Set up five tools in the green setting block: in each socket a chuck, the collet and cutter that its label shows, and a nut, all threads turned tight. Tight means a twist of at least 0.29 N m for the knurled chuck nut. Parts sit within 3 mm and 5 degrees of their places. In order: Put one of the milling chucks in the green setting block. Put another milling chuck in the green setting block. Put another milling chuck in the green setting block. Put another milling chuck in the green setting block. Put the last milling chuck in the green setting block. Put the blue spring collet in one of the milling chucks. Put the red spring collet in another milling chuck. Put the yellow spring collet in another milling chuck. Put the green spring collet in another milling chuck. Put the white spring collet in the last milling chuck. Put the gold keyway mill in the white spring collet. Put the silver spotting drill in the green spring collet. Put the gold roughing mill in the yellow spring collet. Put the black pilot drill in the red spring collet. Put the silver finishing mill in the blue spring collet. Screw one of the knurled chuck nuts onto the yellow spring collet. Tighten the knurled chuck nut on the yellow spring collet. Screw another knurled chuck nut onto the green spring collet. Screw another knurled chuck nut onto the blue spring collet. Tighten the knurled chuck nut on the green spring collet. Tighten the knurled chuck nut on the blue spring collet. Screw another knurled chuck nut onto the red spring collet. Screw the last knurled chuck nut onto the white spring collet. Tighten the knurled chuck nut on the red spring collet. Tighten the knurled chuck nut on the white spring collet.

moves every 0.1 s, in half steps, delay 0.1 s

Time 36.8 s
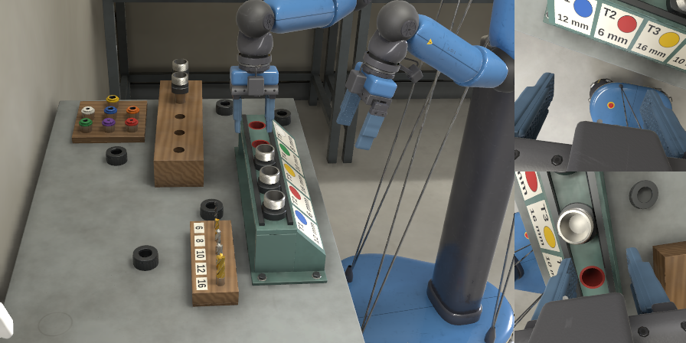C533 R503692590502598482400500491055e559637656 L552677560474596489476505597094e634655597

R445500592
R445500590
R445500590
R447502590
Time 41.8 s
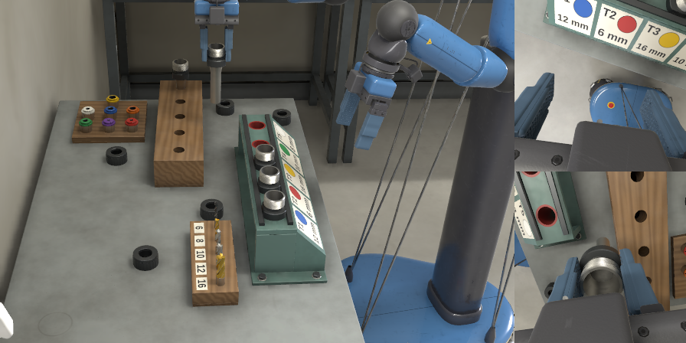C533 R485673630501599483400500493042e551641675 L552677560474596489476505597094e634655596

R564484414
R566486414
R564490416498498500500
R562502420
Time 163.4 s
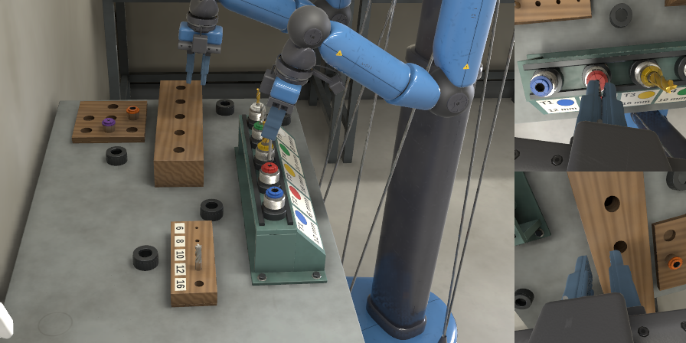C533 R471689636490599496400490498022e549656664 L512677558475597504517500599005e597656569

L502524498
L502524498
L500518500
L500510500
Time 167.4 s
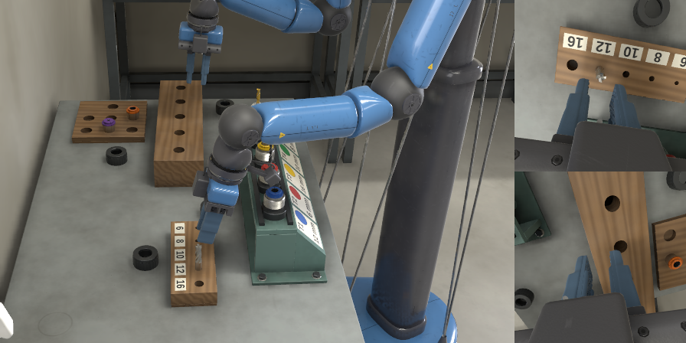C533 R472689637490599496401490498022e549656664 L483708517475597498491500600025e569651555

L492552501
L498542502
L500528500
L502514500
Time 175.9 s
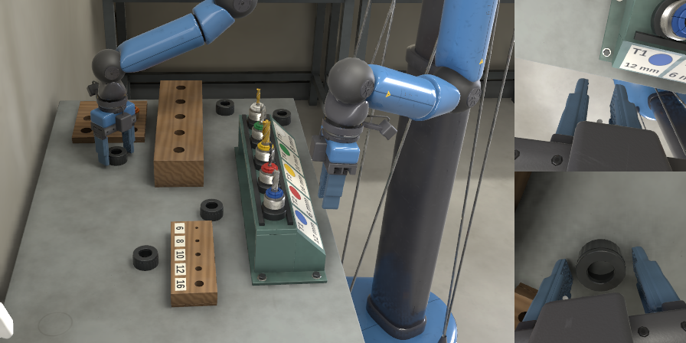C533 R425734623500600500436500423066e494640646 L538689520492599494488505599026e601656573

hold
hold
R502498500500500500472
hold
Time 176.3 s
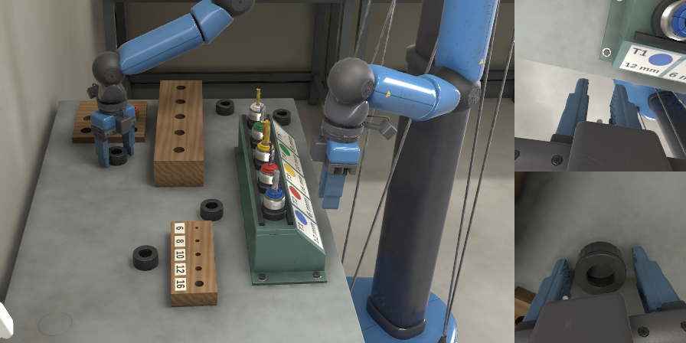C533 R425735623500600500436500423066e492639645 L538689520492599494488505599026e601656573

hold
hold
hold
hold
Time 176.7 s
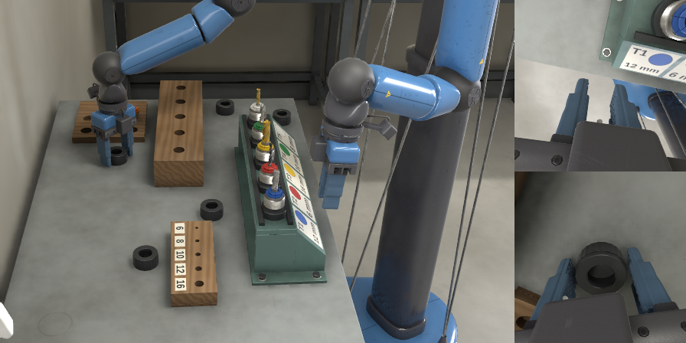C533 R425734623500600500436500423050e493639645 L538689520492599494488505599026e601656573

hold
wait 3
R500476500500494502500
R504452496500488504500
R521434489502480504500
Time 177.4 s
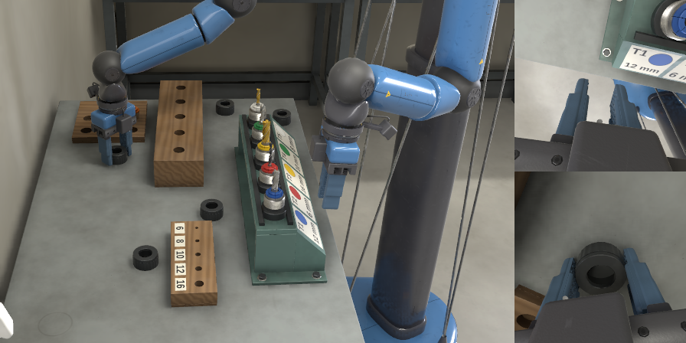C533 R425733623500600500437500422049e494641646 L538689520492599494488505599026e601656573

R539422481502474504500
R556422474502468504500
R567430467502464504500
R573440463500464504500
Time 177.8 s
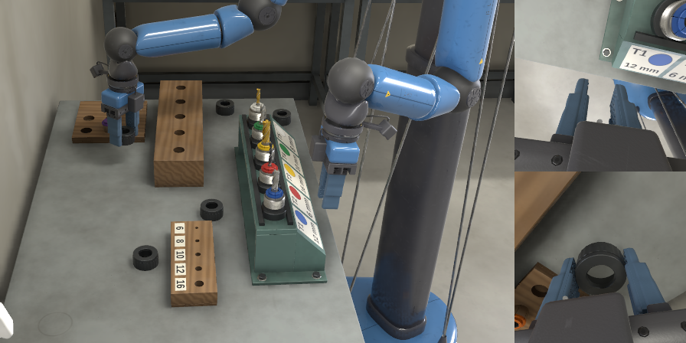C533 R433717619496600500453498412049e509649648 L538689520492599494488505599026e601656573

R573448463500464504500
R571454463500462504500
R569458463500462504500
R569462463500464504500
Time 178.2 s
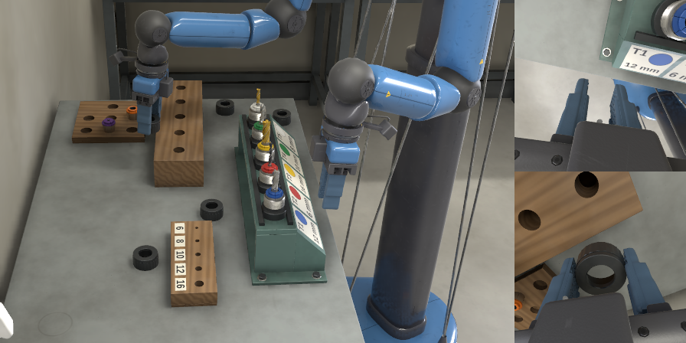C533 R449704611492600499480497402049e523653651 L538689520492599494488505599026e601656573

R567462465498464504500
R565462465498462504500
R565462465498462504500
R567462465498464504500
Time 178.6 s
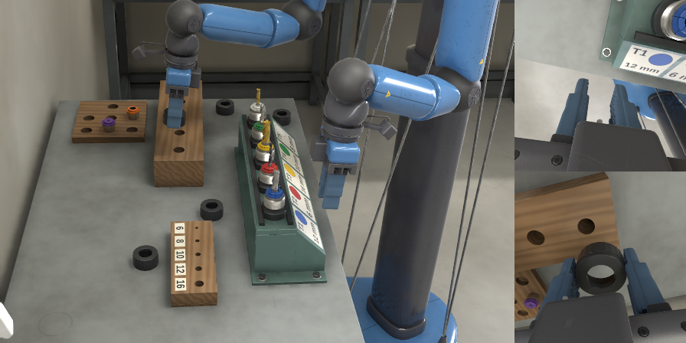C533 R464696603489599495509496400049e532655653 L538689520492599494488505599026e601656573

R567460465498464504500
R569460463498464502500
R571460463496464502500
R573458461496462502500
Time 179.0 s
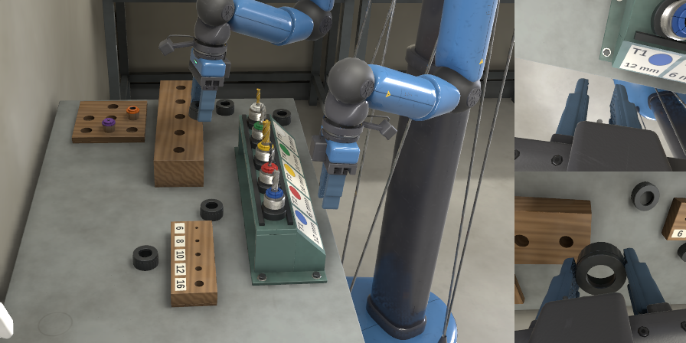C533 R479687595488599490536495407049e537656656 L538689520492599494488505599026e601656573

R575454457496462504500
R579454456494464504500
R583458454492466503500
R579472458492470503500
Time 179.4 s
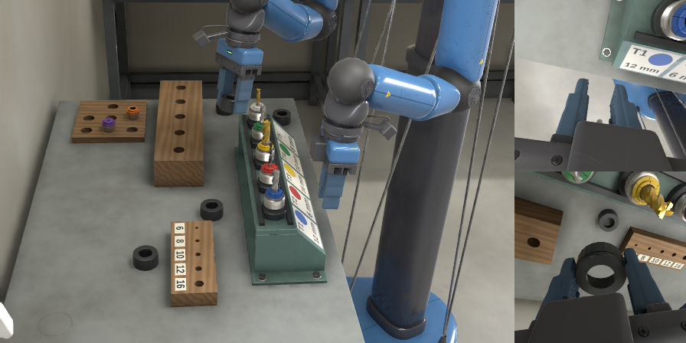C533 R496677586488598483561494421049e539656656 L538689520492599494488505599026e601656573

R571492463496474502500
R546510477500480498500
R521520489504488496500
R506518496504494496500
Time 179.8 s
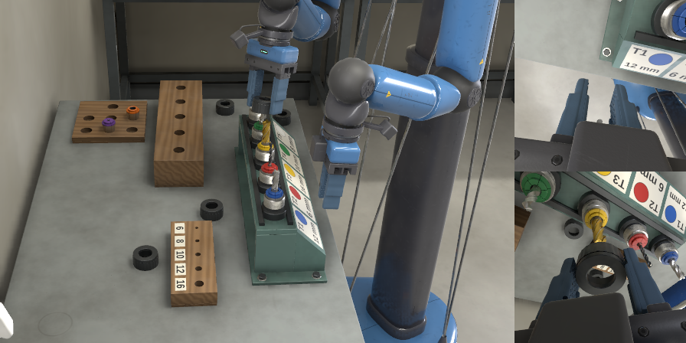C533 R510675578491597478576493435049e541656656 L539689520492599494488505599026e601656573

hold
hold
hold
R502516502508500499500
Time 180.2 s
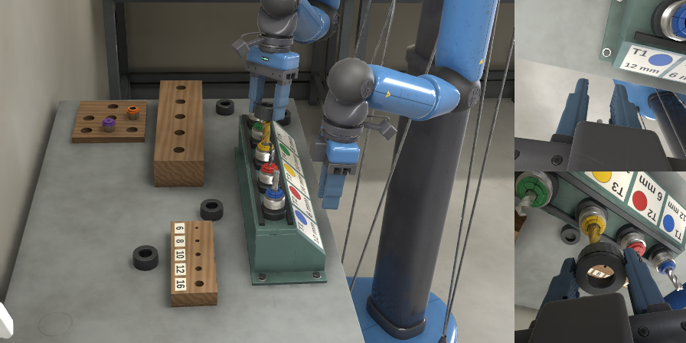C533 R511677578493598480577493437049e541656656 L538689520492599494488505599026e601656573

R502538502516500495500
R502556502525500492500
R500566504527500490500
R500562504519500493500
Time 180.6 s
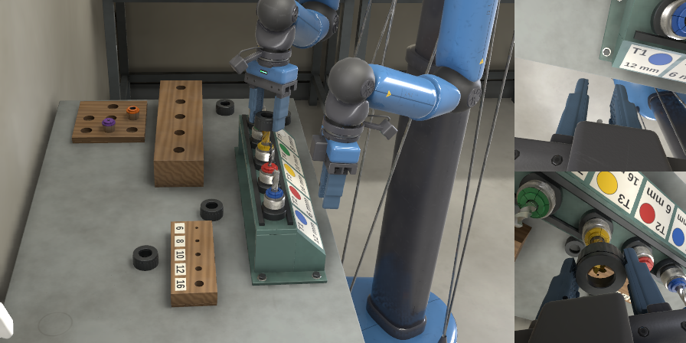C533 R511685578497600492577497436049e539656653 L539689520492599494488506599026e601656573

R500550502
R502534502
R502522502500500500500
R502510500
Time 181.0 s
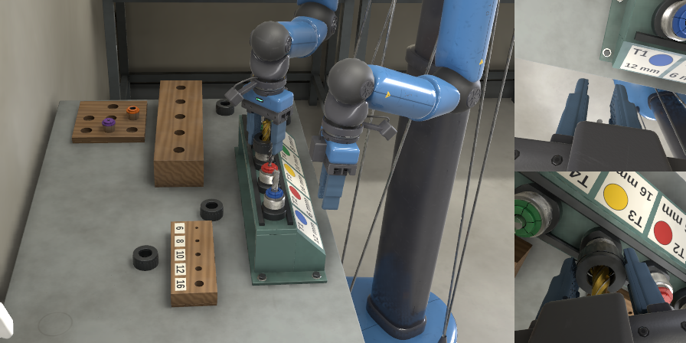C533 R511697578500600500577500436049e539656652 L538689520492599494488505599026e601656573

hold
hold
R500502502500546500500
R500502502500592500500
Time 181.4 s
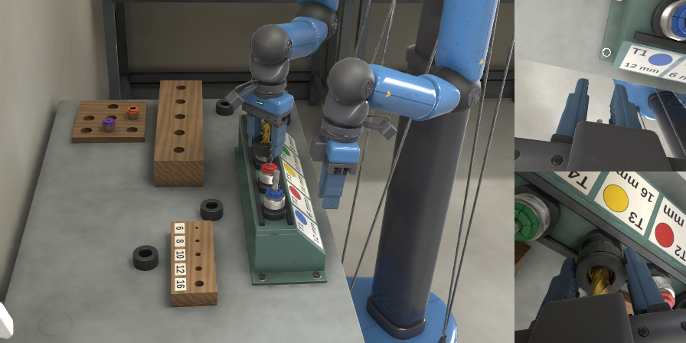C533 R511698578500600500574500433049e539655652 L538689520492599494488505599026e601656573

R500502500500606500500
R500502500500606500500
R500502500500608500500
R500502500500608500500
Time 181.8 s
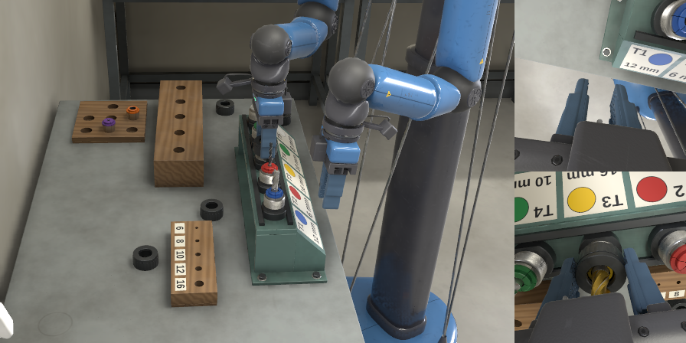C533 R511698578500600500504500400049e539655651 L539689520492599494488505599026e601656573

R500502500500608500500
R500502500500608500500
R500502500500608500500
R500502500500608500500
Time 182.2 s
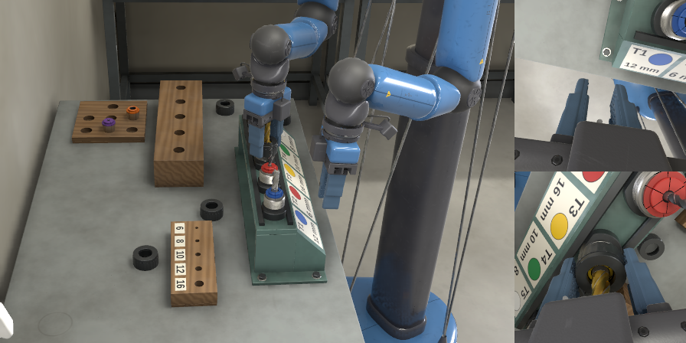C533 R511698578500600500429500429049e539655651 L539689520492599494488505599026e601656573

R500502500500606500500
R500502500500606500500
R500502500500608502500
R500502500500608502500
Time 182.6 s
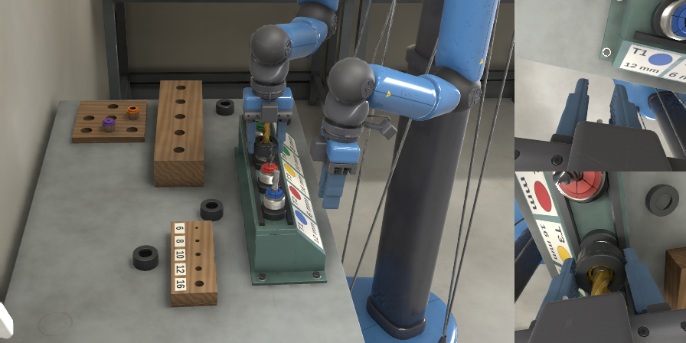C533 R511698578500600500400500502049e539655651 L539689520492599494488505599026e601656573

R500502500500608500500
R500502500500608500500
R500502500500608502500
R500502500500608502500
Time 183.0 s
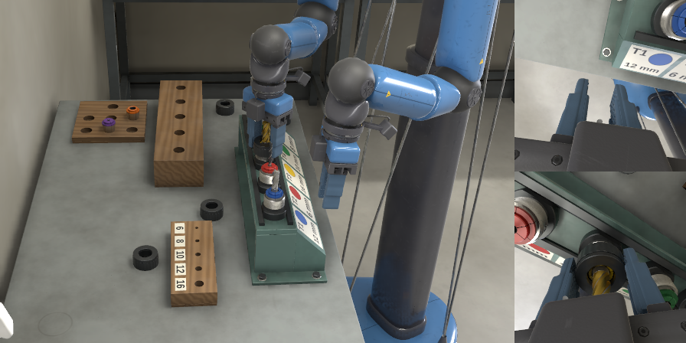C533 R511698578500600500433500575049e539656652 L539689520492599494488505599026e601656573

R500502500500608500500
R500502500500608500500
R500502500500608500500
R500502500500606500500
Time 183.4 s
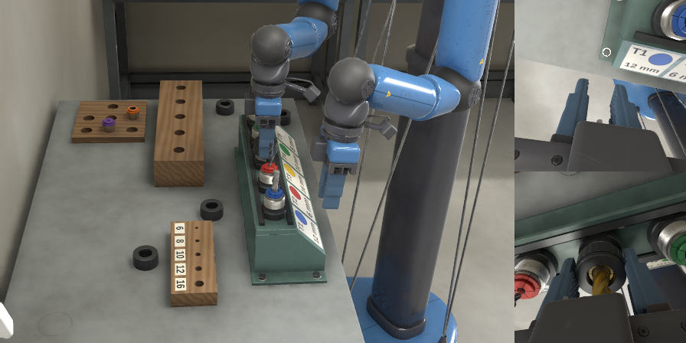C533 R511698578500600500509500600049e539656652 L539689520492599494488505599026e601656573

R500502500500606500500
R500502500500608500500
R500502500500608500500
R500502500500608500500
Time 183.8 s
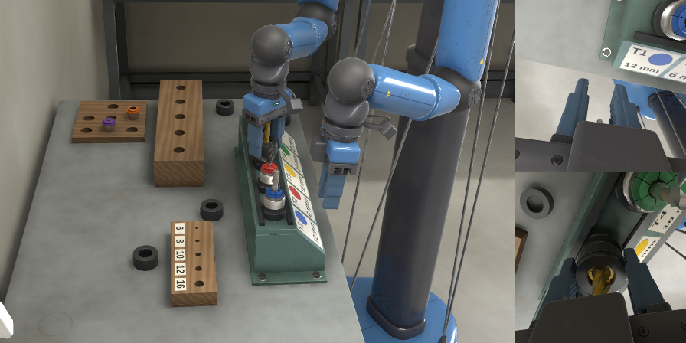C533 R511698578500600500578500562049e539656652 L539689520492599494488505599026e601656573

R500502500500608500500
R500504500500600500510
R500504500500564500507
R500502500500518500500
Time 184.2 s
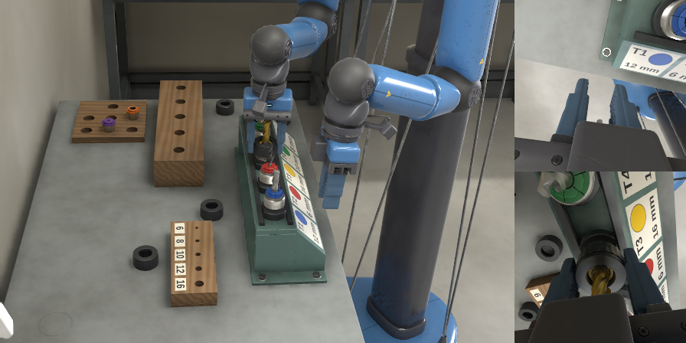C533 R511698578500600500600500492049e539655652 L539689520492599494488505599026e601656573

R500502500500460500500
R500500500500414500500
R500498500500394500500
R500498500500392500500
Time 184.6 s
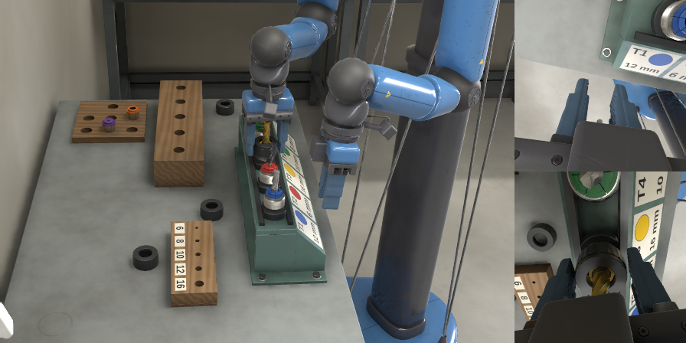C533 R511699578500600500595500531056e539656652 L538689520492599494488505599026e601656573

R500498500500392500500
R500500500500390500500
R500500500500390500500
R500500500500392500500
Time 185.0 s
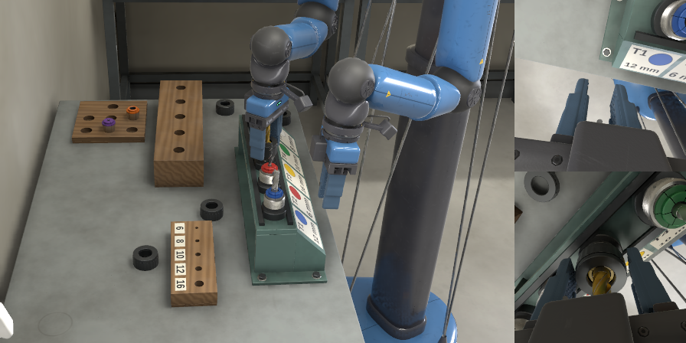C533 R511699578500600500540500592056e539656652 L539689520492599494488505599026e601656573

R500500500500392500500
R500500502500392500500
R502500502500392500500
R502498500502390500500
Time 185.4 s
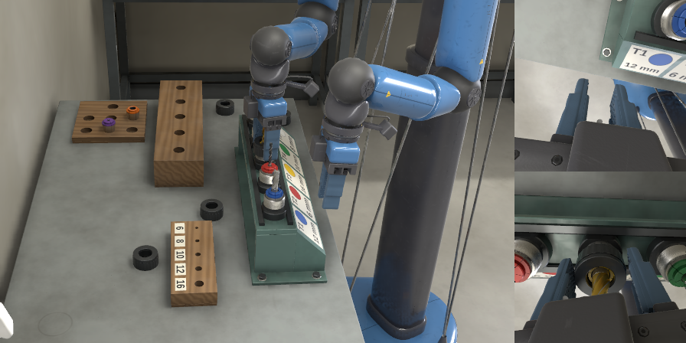C533 R511699579500600500459500591056e539656652 L538689520492599494488505599026e601656573

R500498500502390500500
R498500500500392500500
R500500500500392500500
R500500500500400500483
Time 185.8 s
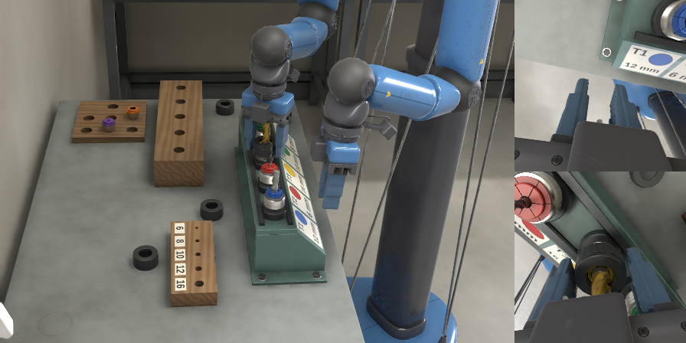C533 R511699579500600500405500531056e539656652 L538689520492599494488505599026e601656573

R500500500500436500500
R500500500500476500500
hold
hold
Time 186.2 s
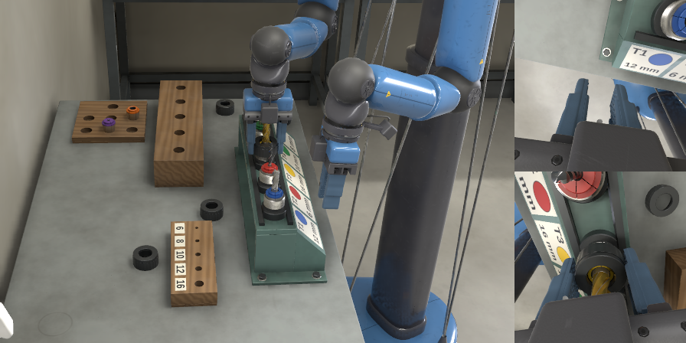C533 R511699578500600500400500492049e539656652 L539689520492599494488505599026e601656573

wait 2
R500500500500546500500
R500500500500592500500
R500500500500608500500
R500500500500608500500
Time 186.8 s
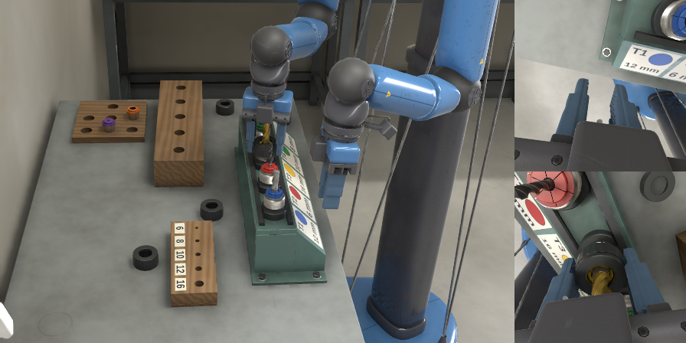C533 R511699578500600500403500526049e539656652 L539689520492599494488505599026e601656573

R500500500500608500500
R500500500500610500500
R500500500500610500500
R500500500500608500500
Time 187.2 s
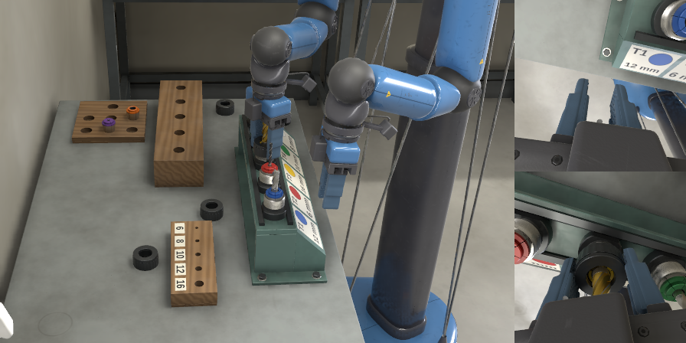C533 R511699578500600500455500589049e539656652 L539689520492599494488505599026e601656573

R500500500500608500500
R500500500500608500500
R500500500500610500500
R500500502500610500500
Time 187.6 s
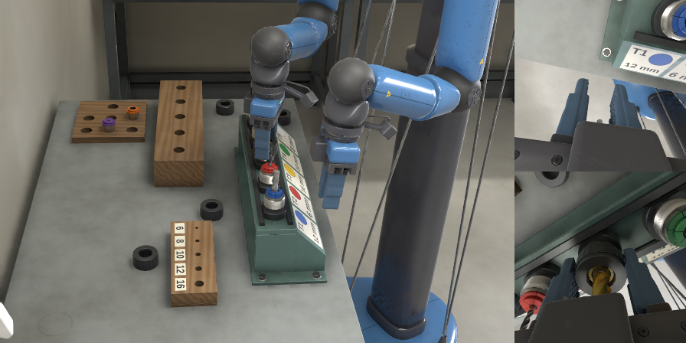C533 R511699578500600500535500594049e539656652 L539689520492599494488505599026e601656573

R500500502500608500500
R500500502500608500500
R500500502500608502500
R500500502500602502510
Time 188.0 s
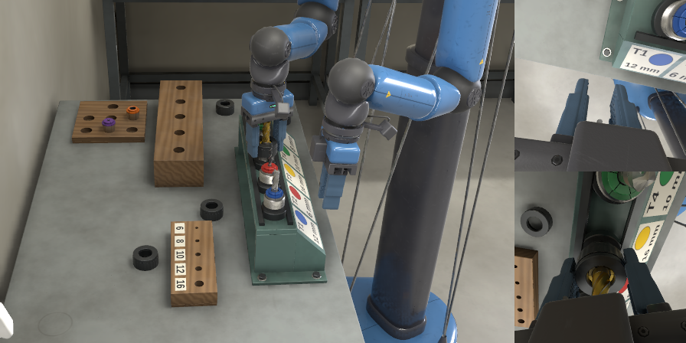C533 R511699578500600500593500536049e539656652 L539689520492599494488505599026e601656573

R500500502500564500507
R500500502500516502500
R500500502500458502500
R500498500500412500500
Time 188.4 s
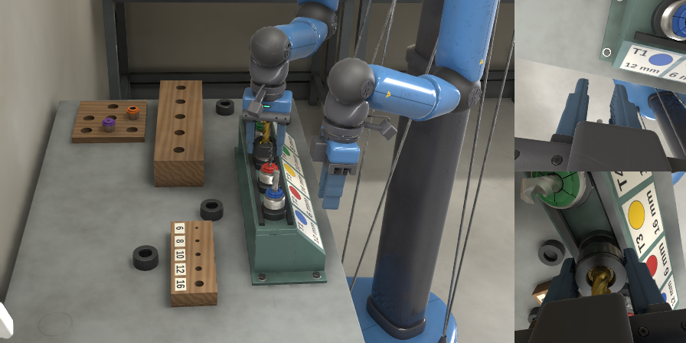C533 R511699578500600500599500490056e539656652 L539689520492599494488505599026e601656573

R500498500500394500500
R500500500500392500500
R500500500500392500500
R500500500500390500500
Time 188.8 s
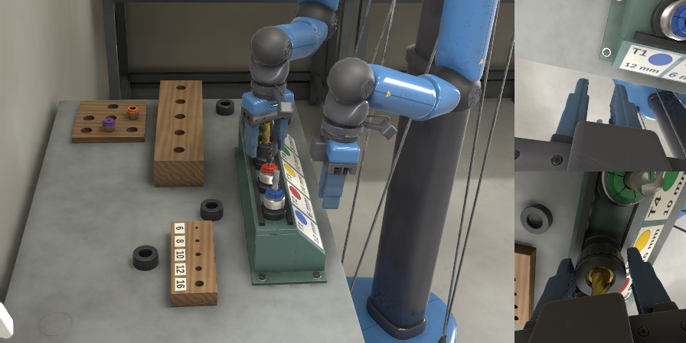C533 R511699579500600500580500559056e539656652 L538689520492599494488505599026e601656573

R500500500500390500500
R500500500502392500500
R500498500502392500500
R500498500500392500500
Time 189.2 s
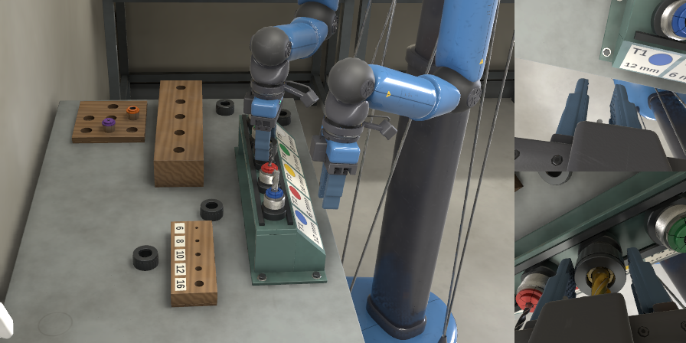C533 R511699579500600500509500600056e539656652 L539689520492599494488505599026e601656573

R500500500500390500500
R502500500500390500500
R502500500500392500500
R500500500500392500500
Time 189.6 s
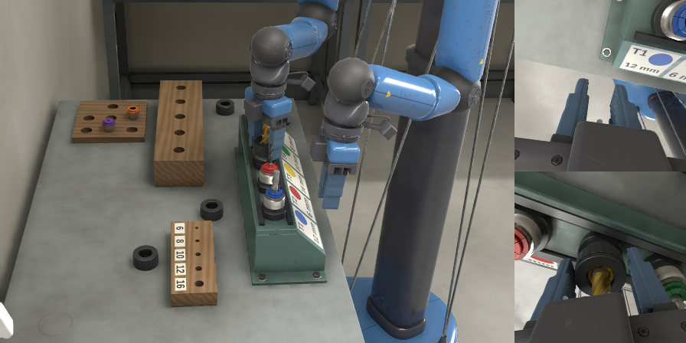C533 R511699578500600500432500574056e539656652 L538689520492599494488505599026e601656573

R500500500502392500500
R500498500502392500500
R500498500500390500500
R500500500500392500500
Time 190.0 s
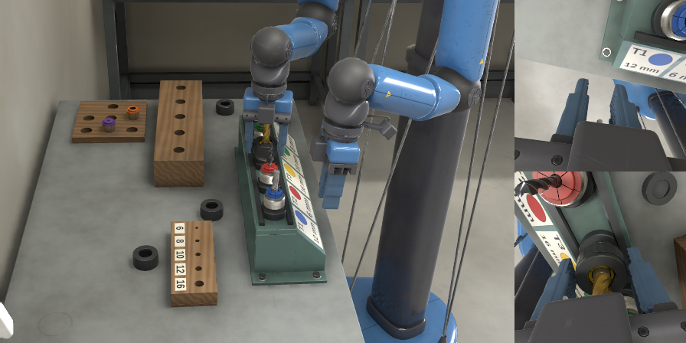C533 R511699579500600500400500500056e539656652 L538689520492599494488505599026e601656573

R500500500500392500500
R500500500500390500500
R500500500500390500500
R500500500500398500483
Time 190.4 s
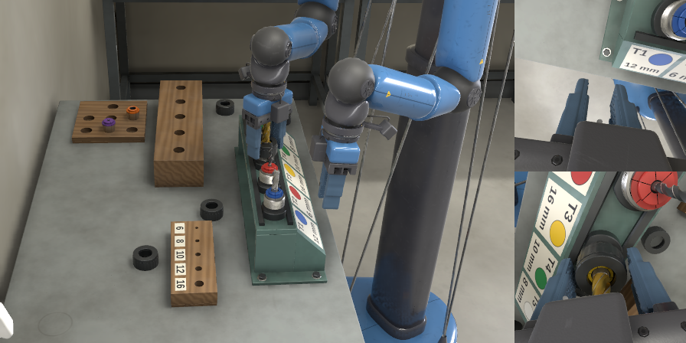C533 R511699578500600500433500425056e539656652 L539689520492599494488505599026e601656573

R500498500500438500500
R500498500500478500500
hold
hold
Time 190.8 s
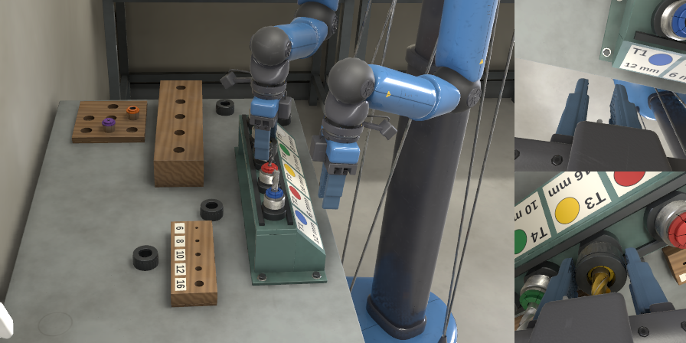C533 R511699578500600500477500403049e539656652 L538689520492599494488505599026e601656573

hold
hold
R500500500500546500500
R500500500500592500500
R500500500500606500500
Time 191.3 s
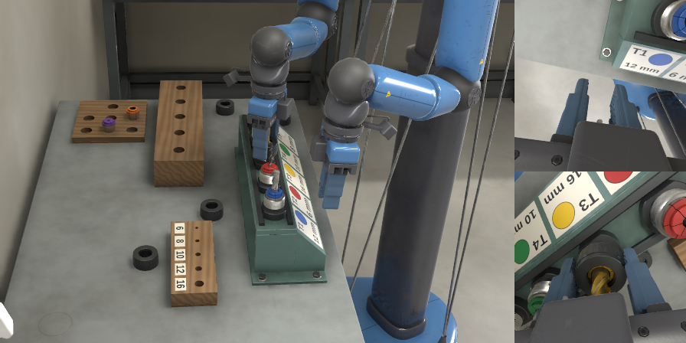C533 R511699578500600500454500411049e539656652 L539689520492599494488505599026e601656573

R500500500500608500500
R500500500500610500500
R500500500500610500500
R500500500500608500500
